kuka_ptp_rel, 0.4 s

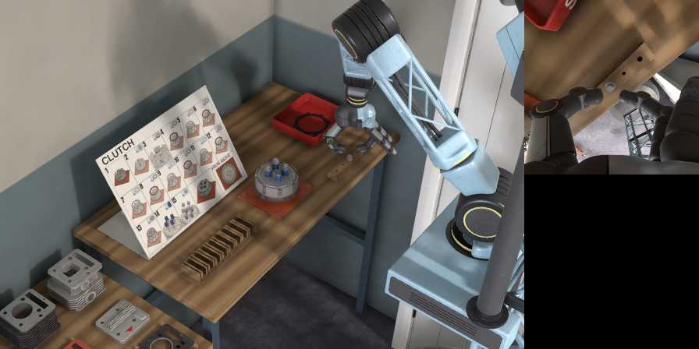R joints -18 39 -51 121 48 43 71, 562 -214 49, 1 1 -100, -72 -69 -1, 25, tips 0 -25 157, 30 123 159, 0 22 160, -30 123 159. Torso joints 487. Base. Camera -359 1367 1486, 47 -60 -65, -78 -63 1

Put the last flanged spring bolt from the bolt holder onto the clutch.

PTP_REL {A1 0.19, A2 0.38, A3 0.25, A4 -0.08, A5 0.12, A6 -0.11, A7 -0.03}
GRIP(24.0)
